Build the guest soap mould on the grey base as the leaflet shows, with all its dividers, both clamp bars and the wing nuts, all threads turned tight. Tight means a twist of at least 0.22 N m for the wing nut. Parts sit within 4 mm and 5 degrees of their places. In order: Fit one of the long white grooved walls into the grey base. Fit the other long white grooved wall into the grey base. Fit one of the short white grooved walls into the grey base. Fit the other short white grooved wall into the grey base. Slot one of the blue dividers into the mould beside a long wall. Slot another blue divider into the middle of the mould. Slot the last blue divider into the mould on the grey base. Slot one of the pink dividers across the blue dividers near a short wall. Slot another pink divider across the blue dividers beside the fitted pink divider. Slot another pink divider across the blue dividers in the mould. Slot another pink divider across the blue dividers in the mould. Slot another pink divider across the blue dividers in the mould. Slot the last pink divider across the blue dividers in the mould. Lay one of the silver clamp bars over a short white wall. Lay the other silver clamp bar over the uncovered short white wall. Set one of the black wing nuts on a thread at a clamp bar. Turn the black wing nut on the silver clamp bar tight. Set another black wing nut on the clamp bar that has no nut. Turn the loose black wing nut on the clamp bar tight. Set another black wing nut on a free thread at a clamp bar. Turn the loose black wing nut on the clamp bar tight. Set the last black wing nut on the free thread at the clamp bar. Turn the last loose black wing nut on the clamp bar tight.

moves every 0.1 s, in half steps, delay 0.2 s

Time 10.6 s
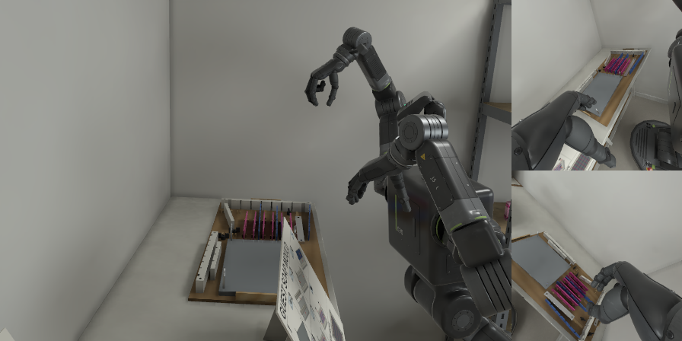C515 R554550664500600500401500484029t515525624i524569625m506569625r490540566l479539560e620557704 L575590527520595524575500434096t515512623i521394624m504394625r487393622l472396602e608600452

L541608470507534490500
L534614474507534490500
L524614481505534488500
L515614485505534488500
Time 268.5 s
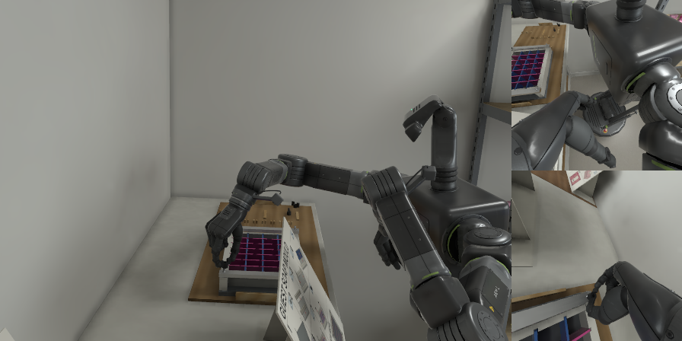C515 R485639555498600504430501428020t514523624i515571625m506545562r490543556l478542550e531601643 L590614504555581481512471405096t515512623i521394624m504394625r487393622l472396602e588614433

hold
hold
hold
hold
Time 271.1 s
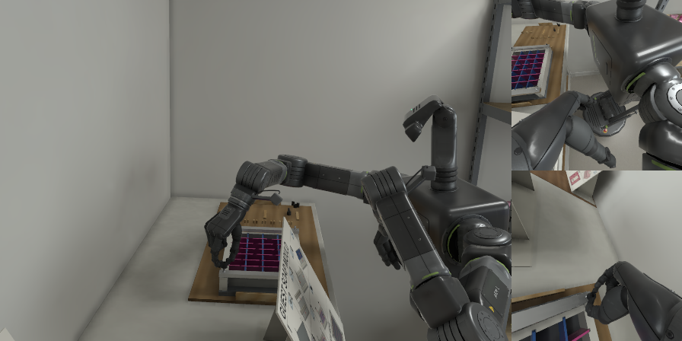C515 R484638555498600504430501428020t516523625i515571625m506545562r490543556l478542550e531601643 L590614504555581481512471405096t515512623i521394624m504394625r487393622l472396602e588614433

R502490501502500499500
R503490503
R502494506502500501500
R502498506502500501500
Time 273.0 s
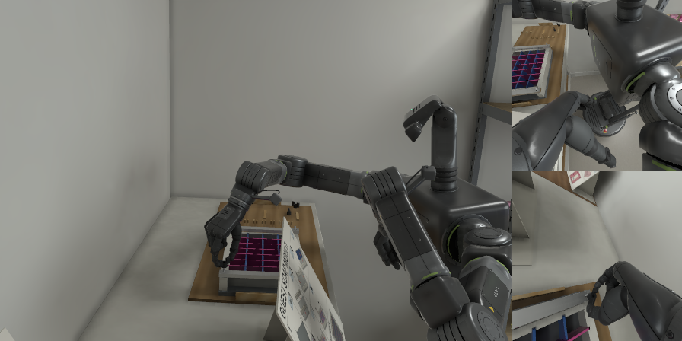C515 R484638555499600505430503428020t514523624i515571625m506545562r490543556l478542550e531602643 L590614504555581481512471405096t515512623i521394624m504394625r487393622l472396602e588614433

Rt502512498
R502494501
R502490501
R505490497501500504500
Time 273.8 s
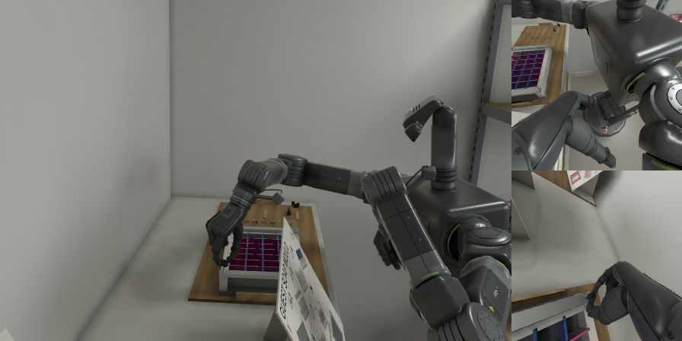C515 R485637554496600506430502428020t515523624i515571625m506545562r490543556l478542550e531601642 L590614504555581481512471405096t515512623i521394624m504394625r487393622l472396602e588614433

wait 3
R500500500498500499500
R500504500497500497500
R500508500
R502508501
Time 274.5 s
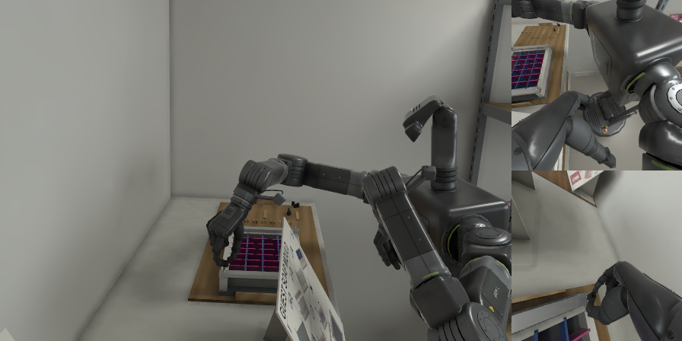C515 R485637554496600505430501428020t515523624i515571625m506545562r490543556l478542550e530601642 L590614504555581481512471405096t515512623i521394624m504394625r487393622l472396602e588614433

R502510501
R502512501
R501498502
hold
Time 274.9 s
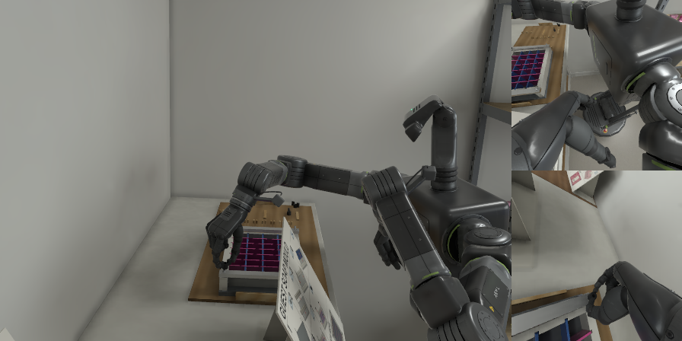C515 R485639553497600504430501428020t515523624i515571625m506545562r490543556l478542550e530602642 L590614504555581481512471405096t515512623i521394624m504394625r487393622l472396602e588614433

hold
hold
hold
hold
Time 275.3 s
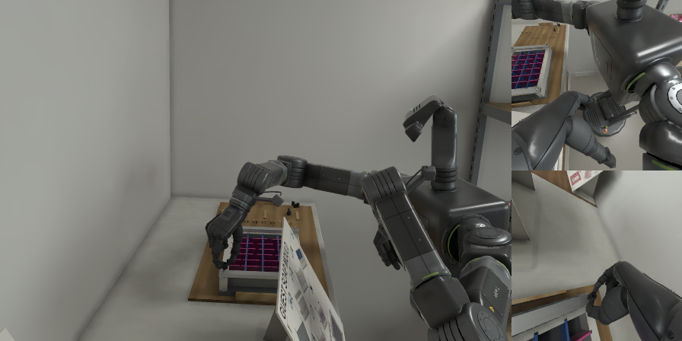C515 R485639553498600504430502428020t515523624i515571625m506545562r490543556l478542550e530602642 L589614504555581481512471405096t515512623i521394624m504394625r487393622l472396602e588614433

R503494503
R501490504
R495488503497500495500
R490490503494500493500
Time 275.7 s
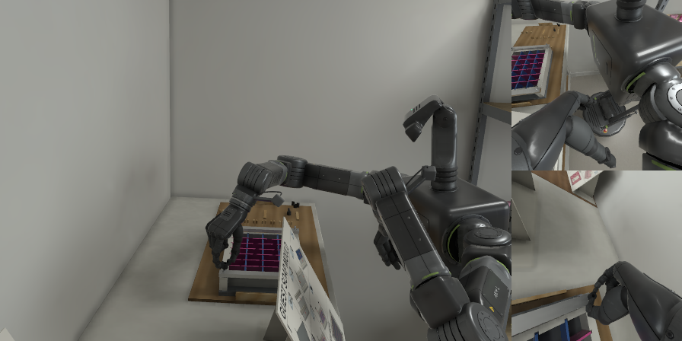C515 R485638554498600505430502428020t515523624i515571625m506545562r490543556l478542550e530602642 L590614504555581481512471405096t515512623i521394624m504394625r487393622l472396602e588614433

R492494502494500493500
hold
hold
hold
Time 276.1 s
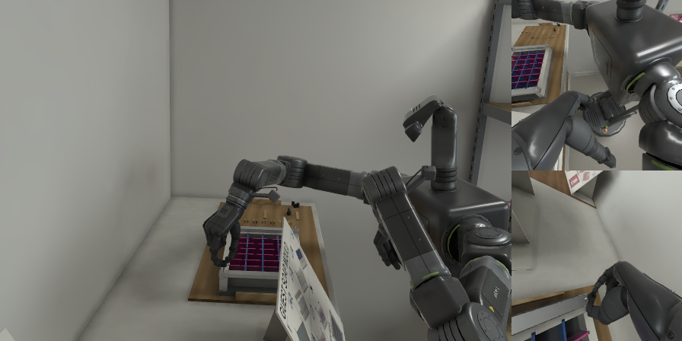C515 R484637554501600502430502428020t515523624i515571625m506545562r490543556l478542550e530602642 L590614504555581481512471405096t515512623i521394624m504394625r487393622l472396602e588614433

R501500502501500502500
R501502502501500504500
R501504502503500503500
R502508501
R502510501
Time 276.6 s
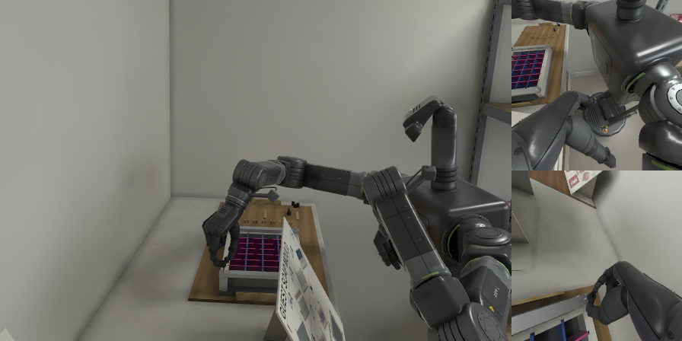C515 R483637554501600502430502428020t515523624i515571625m506545562r490543556l478542550e530602642 L590614504555581481512471405096t515512623i521394624m504394625r487393622l472396602e588614433

R502512501
R502498501
R502496501
hold
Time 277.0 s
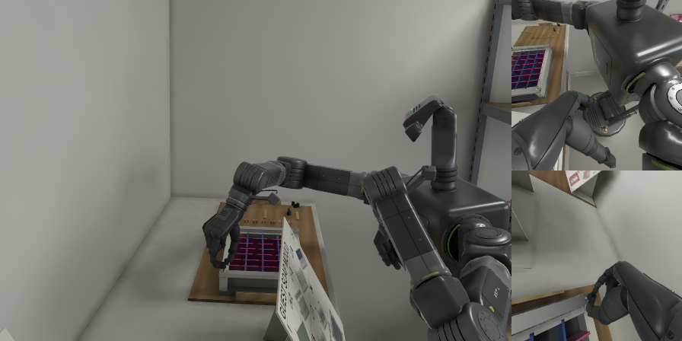C515 R483639554500600503430502428020t515523624i515571625m506545562r490543556l478542550e530603642 L590614504555581481512471405096t515512623i521394624m504394625r487393622l472396602e588614433

hold
hold
hold
R501494502
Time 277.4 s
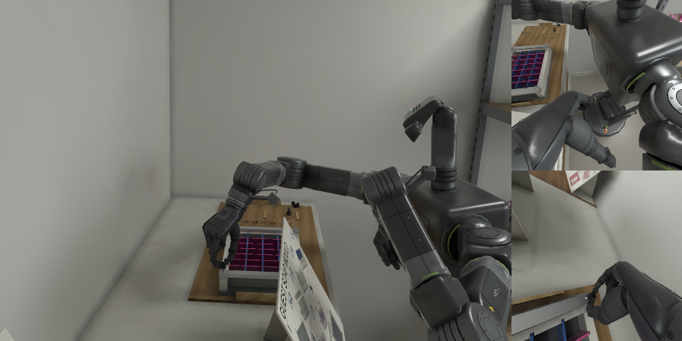C515 R483638554500600503430502428020t515523624i515571625m506545562r490543556l478542550e530603642 L590614504555581481512471405096t515512623i521394624m504394625r487393622l472396602e588614433

R502492501501500502500
R506490500502500506500
R512492499504500507500
hold
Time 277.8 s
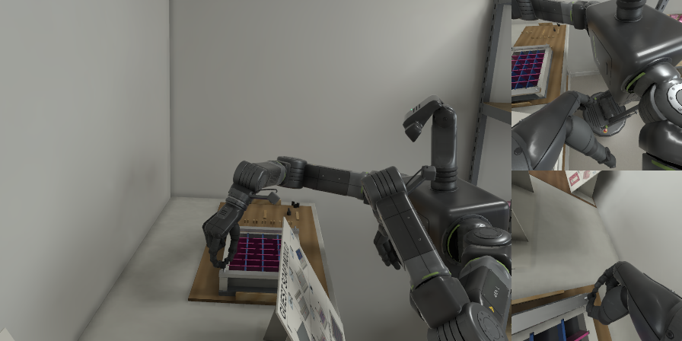C515 R483638554500600503430502428020t515523624i515571625m506545562r490543556l478542550e530602642 L590614504555581481512471405096t515512623i521394624m504394625r487393622l472396602e588614433

hold
R502498499
hold
hold
R502498501
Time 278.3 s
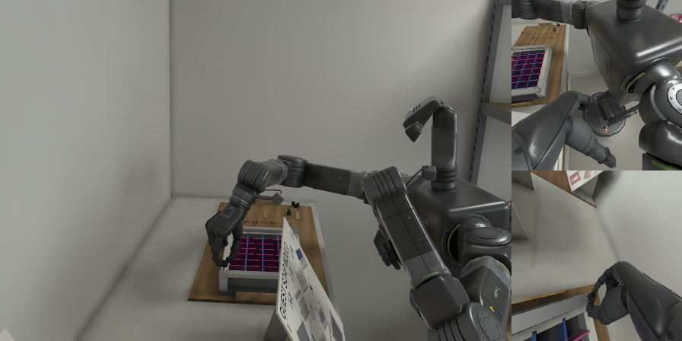C515 R484637554497600505430501428020t515523624i515571625m506545562r490543556l478542550e530602642 L590614504555581481512471405096t515512623i521394624m504394625r487393622l472396602e588614433

R502500501498500499500
R501504502
R501508502
R501510502
R502510501
R502512501
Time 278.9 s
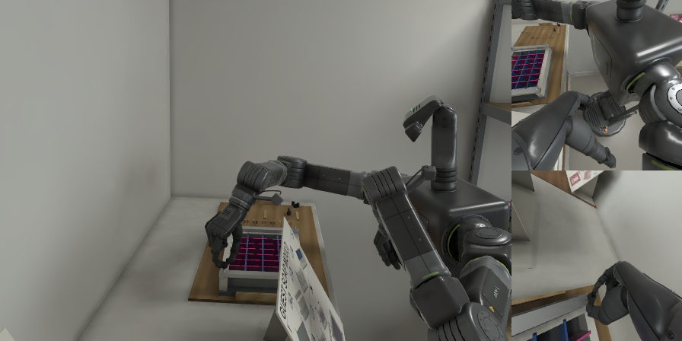C515 R484639554497600504430501428020t515523624i515571625m506545562r490543556l478542550e530603642 L590614504555581481512471405096t515512623i521394624m504394625r487393622l472396602e588614433

R501494502
hold
hold
R504490499
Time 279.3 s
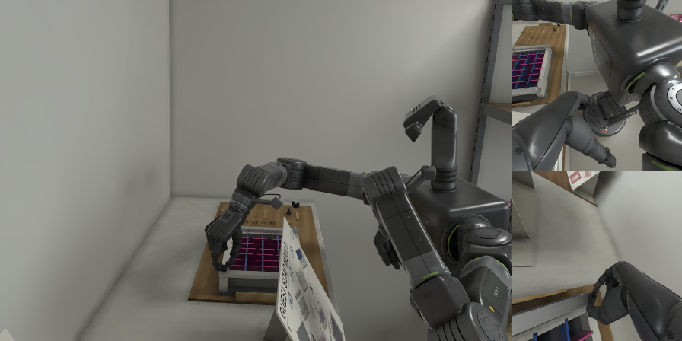C515 R484640554498600504430501428020t514523624i515571625m506545562r490543556l478542550e530603642 L590614504555581481512470405096t515512623i521394624m504394625r487393622l472396602e588614433

hold
hold
R501496502
R501492502
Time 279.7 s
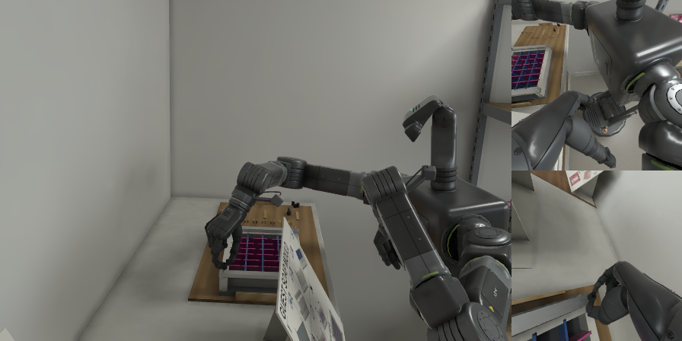C515 R485638554497600504430501428020t515523624i515571625m506545562r490543556l478542550e530603642 L590614504555581481512471405096t515512623i521394624m504394625r487393622l472396602e588614433

R501490502
R501492502
hold
hold
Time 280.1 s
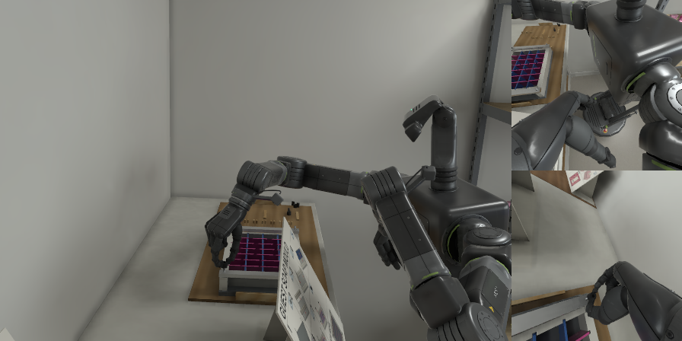C515 R484638554497600504430501428020t515523624i515571625m506545562r490543556l478542550e530602642 L590614504555581481512471405096t515512623i521394624m504394625r487393622l472396602e588614433

hold
R500500500
R501504502499500498500
R501506502497500497500
R501508502
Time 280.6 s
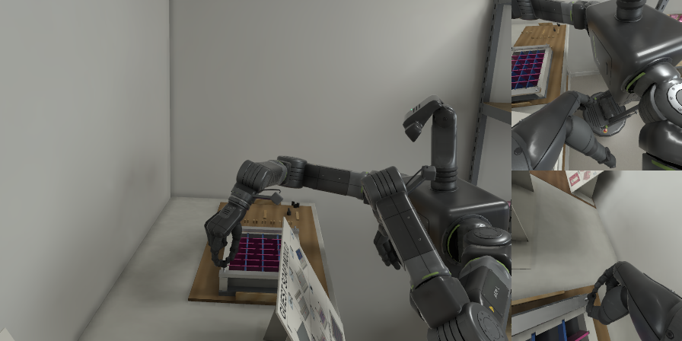C515 R484637553497600504430501428020t515523624i515571625m506545562r490543556l478542550e530602642 L590614504555581481512471405096t515512623i521394624m504394625r487393622l472396602e588614433

R502510501
R502512501
R501496502
hold
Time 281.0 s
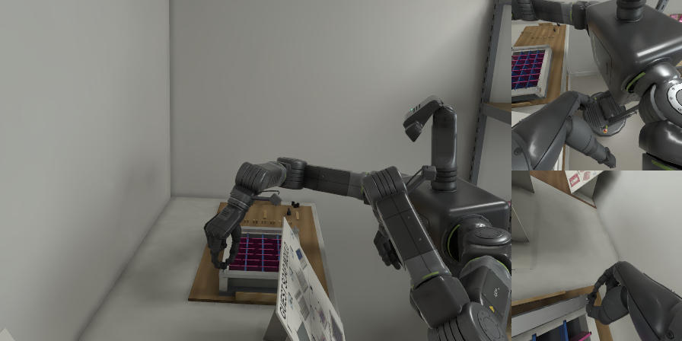C515 R484639553499600502430501428020t515523624i515571625m506545562r490543556l478542550e530603642 L590614504555581481512471405096t515512623i521394624m504394625r487393622l472396602e588614433

hold
hold
hold
hold
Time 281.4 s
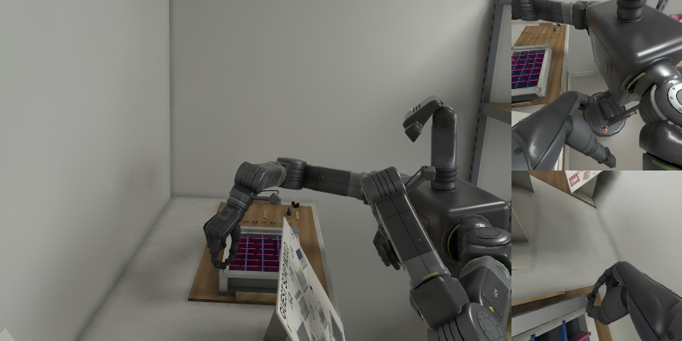C515 R484638553499600503430501428020t515523624i515571625m506545562r490543556l478542550e530603642 L589614504555581481512471405096t515512623i521394624m504394625r487393622l472396602e588614433

R502494501
R503492503
R505490503501500502500
R507494502
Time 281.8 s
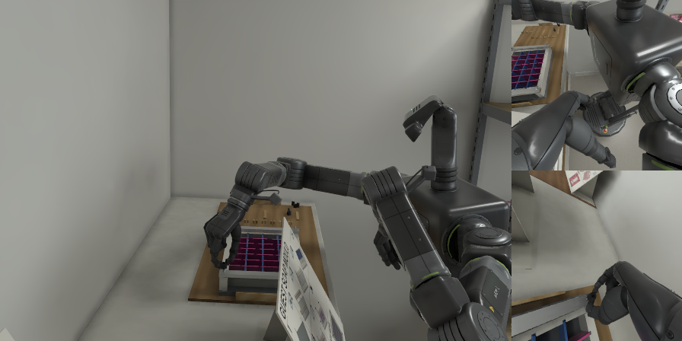C515 R484638553499600503430501428020t515523624i515571625m506545562r490543556l478542550e530603642 L590614504555581481512471405096t515512623i521394624m504394625r487393622l472396602e588614433

hold
hold
hold
hold
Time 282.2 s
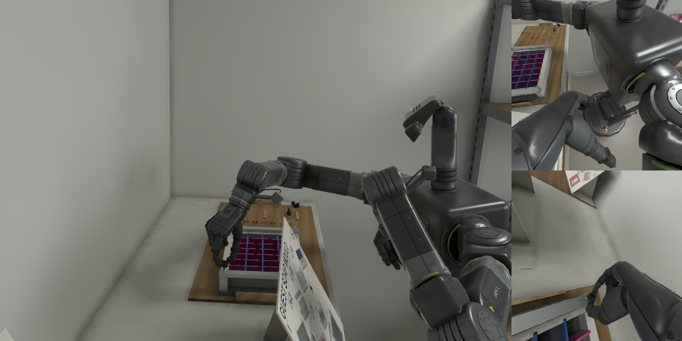C515 R485637554498600503430501428020t515523624i515571625m506545562r490543556l478542550e530603642 L590614504555581481512471405096t515512623i521394624m504394625r487393622l472396602e588614433

R501500502498500501500
R501502502
R501506502
R502510501
R502512501
R502510501
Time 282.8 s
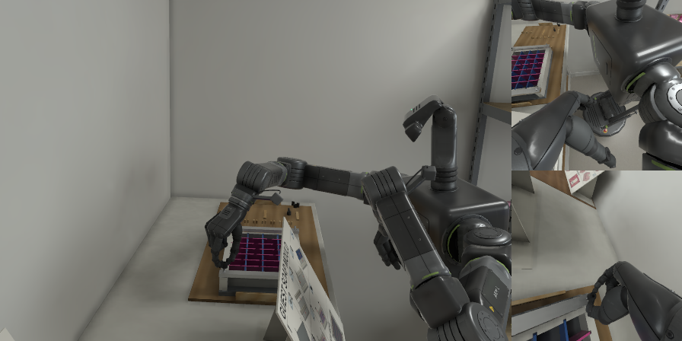C515 R484638554498600502430500428020t515523624i515571625m506545562r490543556l478542550e530603643 L590614504555581481512471405096t515512623i521394624m504394625r487393622l472396602e588614433

R502506501
hold
hold
Rt501508499i502493499
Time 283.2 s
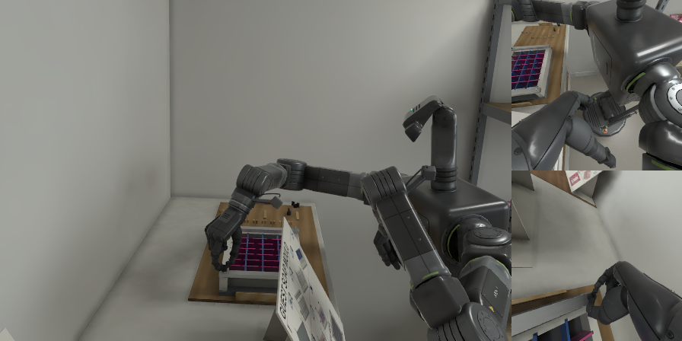C515 R484640554498600502430500428020t514523624i515571625m506545562r490543556l478542550e530604643 L590614504555581481512471405096t515512623i521394624m504394625r487393622l472396602e588614433

Rt500502500i500498500
Rt500499500i500501500
Rt500498500
R502500501i500502500
Rt500498500i500502500
Rt501496500i500504500m500499503r500499502l500499501
Rm500499507r501496504l501498505
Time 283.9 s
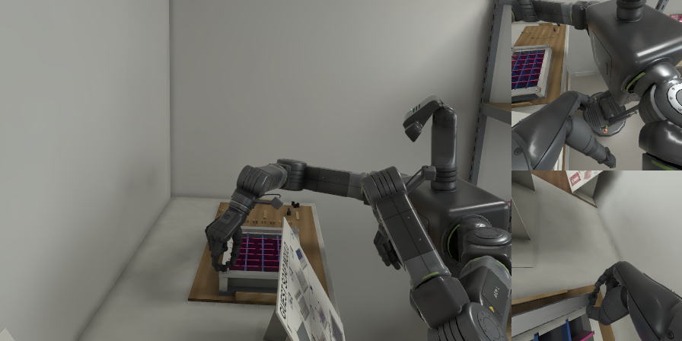C515 R485641554498600502430500428024t514521624i514573625m506545562r490543556l478542550e530605643 L590614504555581481512471405096t515512623i521394624m504394625r487393622l472396602e588614433

Rm500498507r500499505l501499504
Rm500500506r500499503l501498504
Rm500500505r500501505l500499504
R501496502l500499504
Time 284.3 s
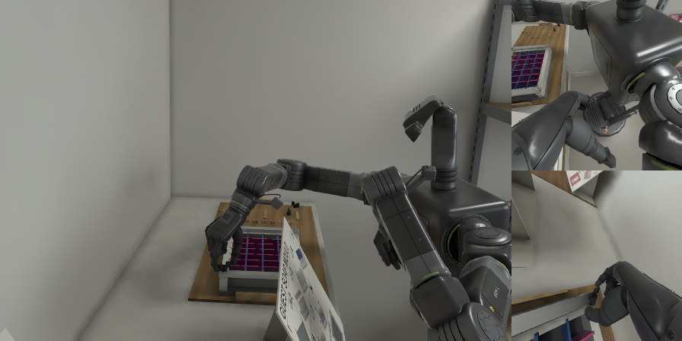C515 R485641554498600502430500428028t515517624i514577625m506543569r490541560l478540555e531605643 L590614504555581481512471405096t515512623i521394624m504394625r487393622l472396602e588614433

R502488501l500501503
R502468501m500500501r500500502l501500502
R507458502499496498500t500504500i500496500r500499502
R521472507497482497500t501507499i501493499r500499501
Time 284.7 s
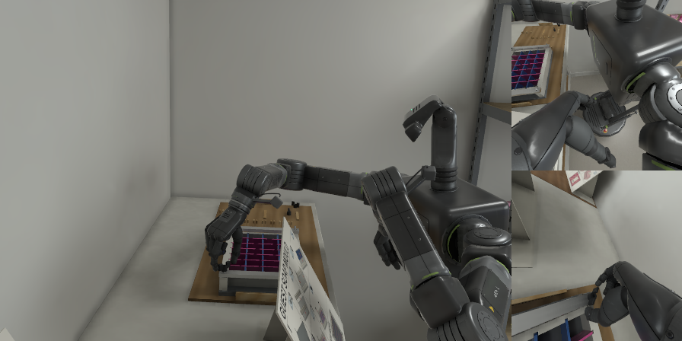C515 R485640554498600502430500428028t515517624i514577625m506543573r490541564l478539559e531604643 L590614504555581481512471405096t515512623i521394624m504394625r487393622l472396602e588614433

R529498509495472497500t500501500i500499500
R523522508t500503500i500496500
R506526507498492499500t501516497i502484497m500501498r500500498l500501498
R487520506t500501500i500499500m500501501r500500501l500501500
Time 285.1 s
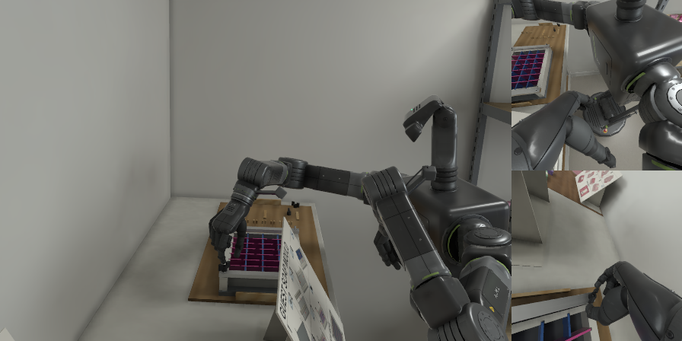C515 R489637555499600500440500420023t515521624i515573625m506543574r490540566l479539560e532605646 L590614504555581481512471405096t515512623i521394624m504394625r487393622l472396602e588614433

R473506509500498500500r500500501
R474500519l500500501e501496504
R477500531i499508501
R488500540
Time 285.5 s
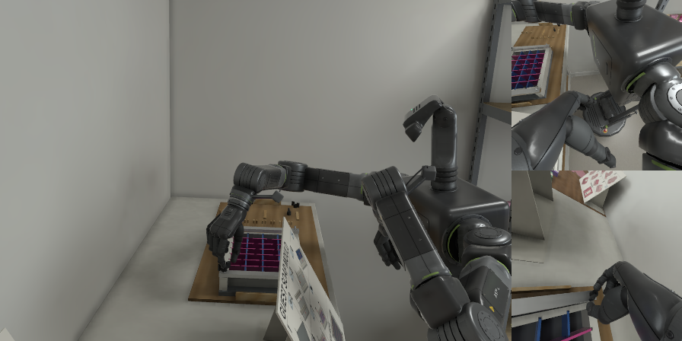C515 R486639556500600500441500419017t515524624i516568625m506544574r490540566l479540560e531607646 L590614504555581482512471405096t515512623i521394624m504394625r487393622l472396602e588614433

R503498541t500499500i499502500
R518498537i499499500
R530498525i499496500
R536498511i500494500
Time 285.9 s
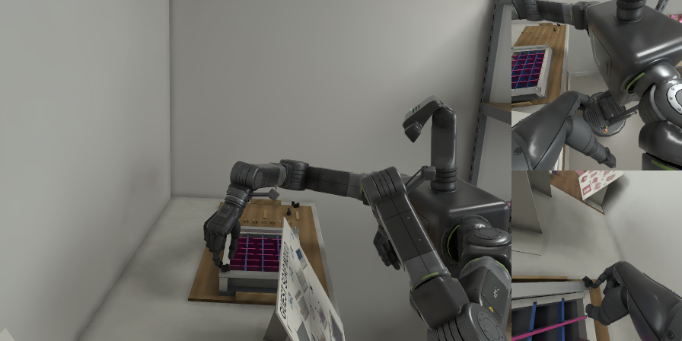C515 R484640562500600500441500419025t515522624i515578626m506544575r490540566l479539560e533607650 L589614504555581482512471405096t515512623i521394624m504394625r487393622l472396602e588614433

R537498498i500492499
R535498482i501491499
R526498472i502492499
R513498463i501494500
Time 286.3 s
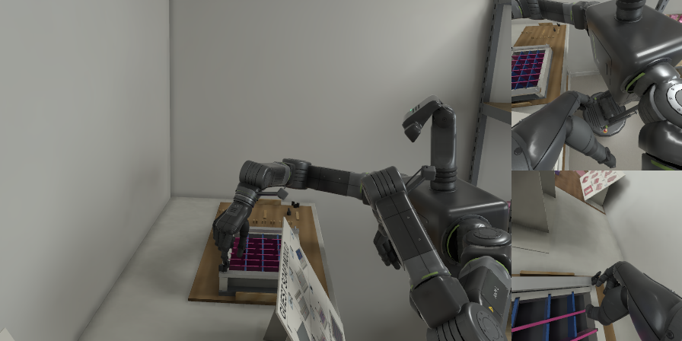C515 R491640563499600500441500419023t515521624i514574625m506544575r490540566l479539560e535607654 L590614504555581481512470405096t515512623i521394624m504394625r487393622l472396602e588614433

R498500463i501498500
R485500467
R475500476i500504501
R468500490i500506501
